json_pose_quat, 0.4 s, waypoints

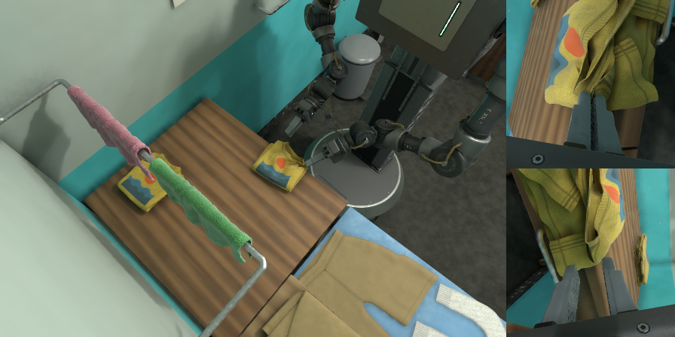R 381 -174 790, 92 7 -38, 38 3 92, 26. L 426 -32 788, 81 -36 -45, -50 -4 -87, 3. Base. Camera 957 272 1882, -30 -35 -89, -73 68 -2
{"right": {"position": [0.381, -0.174, 0.790], "rotation": [0.379, 0.566, 0.608, 0.407], "gripper": 0.026}, "left": {"position": [0.426, -0.032, 0.788], "rotation": [0.231, -0.546, 0.654, -0.470], "gripper": 0.003}, "base": [0.000, 0.000, 0.000]}

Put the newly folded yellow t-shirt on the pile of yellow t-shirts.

{"right": {"position": [0.389, -0.176, 0.781], "rotation": [0.387, 0.561, 0.602, 0.415], "gripper": 0.034}, "left": {"rotation": [0.232, -0.546, 0.653, -0.471], "gripper": 0.000}}
